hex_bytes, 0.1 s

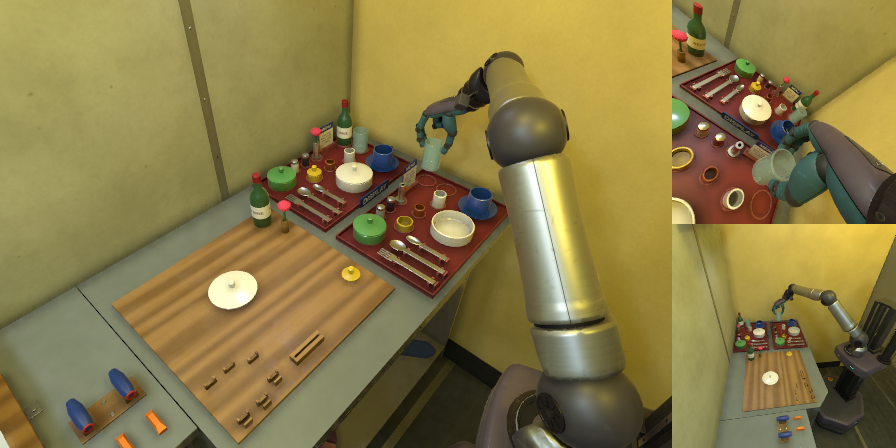R 242 546 900, 0 100 0, -75 0 66, 39, tips 15 18 124, 23 72 125, 6 72 125, -10 43 56, -22 41 51. Base. Camera 707, 0 67 74, 100 -1 0

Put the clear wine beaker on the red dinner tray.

76D7B58C4800800800BF4800800800800800800800800800800800800800800800800800800
